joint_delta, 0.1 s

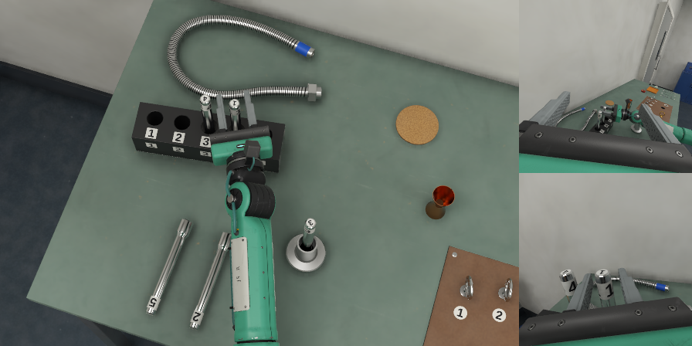R joints 12 2 -9 85 -131 9 -45, 741 -149 185, 96 26 -1, 26 -96 1, 41. L joints 25 34 -1 112 100 -63 140, 595 216 485, 41 -91 -7, -91 -41 -3, 110. Torso joints 816. Camera 44 -288 1675, 35 5 -94, 11 -99 -1

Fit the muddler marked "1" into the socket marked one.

R499488509501489504497460 L500500500500500500500500
